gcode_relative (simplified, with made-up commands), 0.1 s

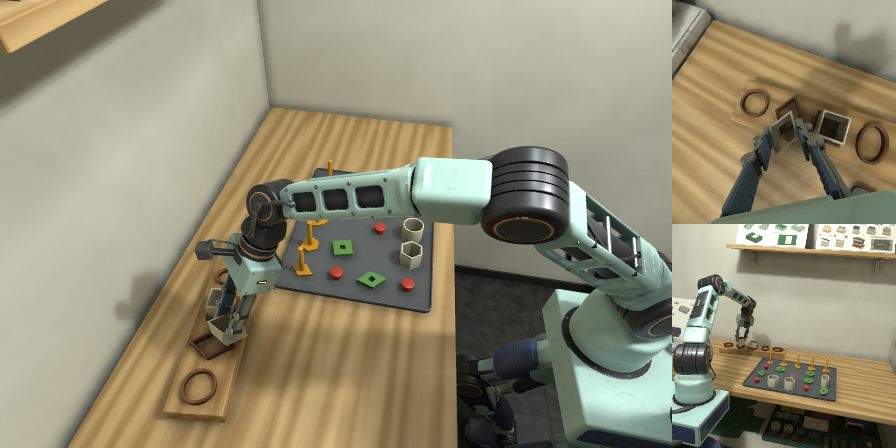R 727 107 932, 33 30 -90, 66 -75 0, 38. Base. Camera 454 461 1606, 13 -69 -71, -98 -20 1

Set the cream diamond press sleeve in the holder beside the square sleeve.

G91 G1 X3.2 Y1.2 Z-0.4 A0.0 B0.0 C0.0 S28.8
